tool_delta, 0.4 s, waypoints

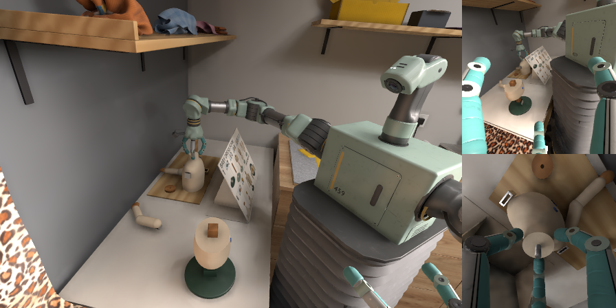R -139 544 1012, 0 100 0, -6 0 100, 51, tips 0 -34 146, 29 17 146, -29 17 146. L 247 325 210, -21 7 98, 90 -38 22, 142, tips 0 82 147, 71 -41 147, -71 -41 147. Base. Camera 731, 4 47 88, 100 -8 0

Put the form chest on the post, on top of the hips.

R500500507500500500503t500500501i500500501m499500501 L500500500 B500500500
